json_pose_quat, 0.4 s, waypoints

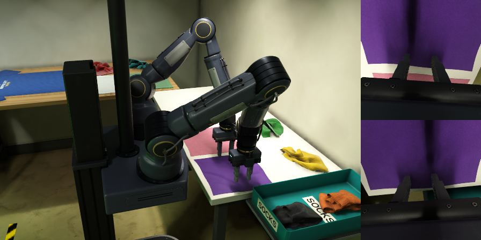R 387 -125 837, 0 0 -100, 100 -3 0, 40. L 393 55 837, 0 0 -100, -100 3 0, 40. Base. Camera -120 -1005 1568, 25 86 -44, 96 -28 1
{"right": {"position": [0.387, -0.125, 0.837], "rotation": [0.000, 0.719, 0.695, 0.000], "gripper": 0.040}, "left": {"position": [0.393, 0.055, 0.837], "rotation": [0.002, 0.696, -0.718, 0.000], "gripper": 0.040}, "base": [0.000, 0.000, 0.000]}

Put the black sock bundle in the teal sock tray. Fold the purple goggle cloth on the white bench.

{"right": {"position": [0.387, -0.125, 0.814]}, "left": {"position": [0.392, 0.056, 0.813]}}
